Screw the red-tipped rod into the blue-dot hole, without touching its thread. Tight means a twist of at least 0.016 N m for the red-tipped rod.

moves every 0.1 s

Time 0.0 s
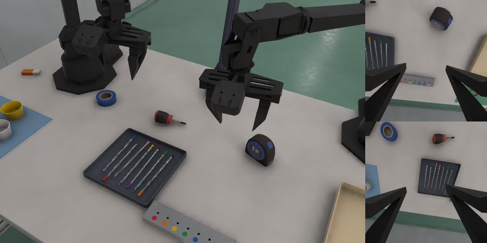C541 R464600406499600501594501465066 L527611377501600501593499464066

R500493500498500499494 L499492500499500502500
R501502497497502500500
R503516494495505501487
R505533491493508502500
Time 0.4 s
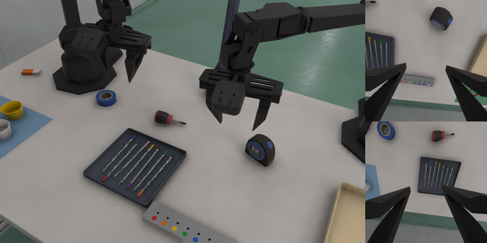C541 R464603405499600499592501461052 L527611377501600501593499464066

R507547490491509503491
R506555490490509504500
R505559491490508504488
R504560494489507503500
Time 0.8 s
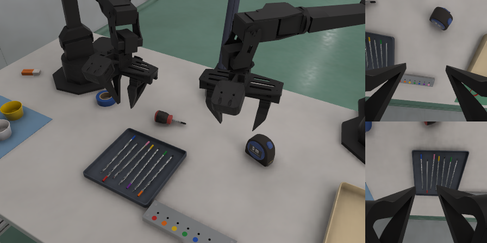C541 R465621402494599490587501451032 L527611377501600501593499464066

R503561497489506502493
R502557499490505501500
R500550501492503500500
R498539499494501500500
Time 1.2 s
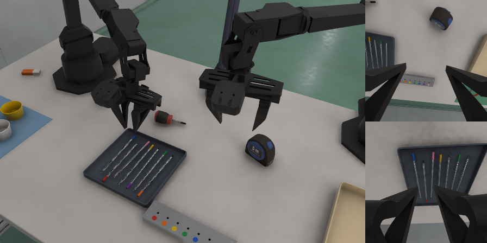C541 R466639402491598481584497446028 L527611377501600501593499464066

R495529495495501500500
R495518491
R496509489497500499500
R496503490
